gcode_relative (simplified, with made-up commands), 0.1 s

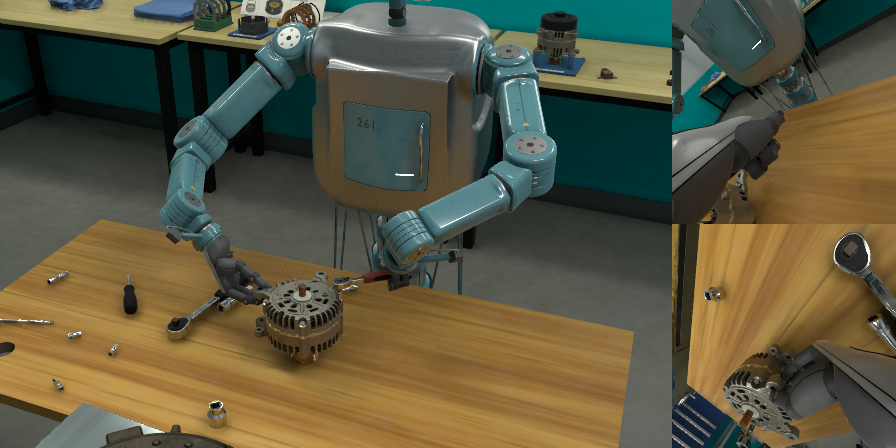R 569 -93 133, 14 99 0, 1 0 -100, 6, tips 18 40 122, 21 69 127, 4 53 121. L 484 153 103, 2 6 -100, 81 58 5, 0, tips 54 -100 78, 24 -43 56, 5 -40 54. Base. Camera 1671 512 958, -81 -33 -48, -38 93 -1

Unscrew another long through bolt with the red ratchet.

T1 G91 G1 X0.0 Y0.0 Z0.0 A0.0 B0.0 C0.0 S0.4
T2 G91 G1 X0.5 Y-1.1 Z1.1 A-0.5 B-0.8 C0.2 S0.0
